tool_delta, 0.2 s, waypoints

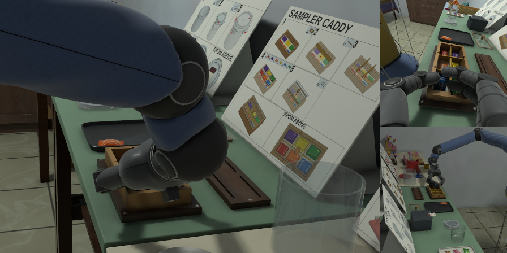R -54 342 752, -26 52 82, 93 -11 36, 8, tips 0 -19 159, 15 5 158, -15 18 160. Camera 390, 2 32 95, 100 -6 0

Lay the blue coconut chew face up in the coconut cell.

R500500500500500500507t500496500i500504500m500504500
